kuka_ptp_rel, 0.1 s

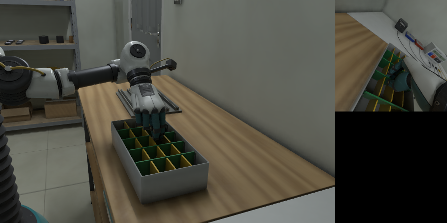R joints 21 49 72 4 -99 97, 366 -689 62, 0 -10 -100, -42 -90 9, 0, tips 15 38 124, 25 53 126, 6 54 125, -10 43 56, -22 42 51. Torso joints 312. Base. Camera -80 -1157 375, 68 65 -35, 70 -72 2

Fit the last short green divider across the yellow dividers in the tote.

PTP_REL {A1 0.33, A2 0.50, A3 0.54, A4 0.34, A5 -0.78, A6 -0.33}
GRIP(7.8)
SET_thumb({thumb_x 0.0, thumb_y -2.6, thumb_z 0.1})
SET_index({index_x 0.2, index_y 2.5, index_z 0.1})
SET_middle({middle_x 0.3, middle_y 2.6, middle_z 0.0})
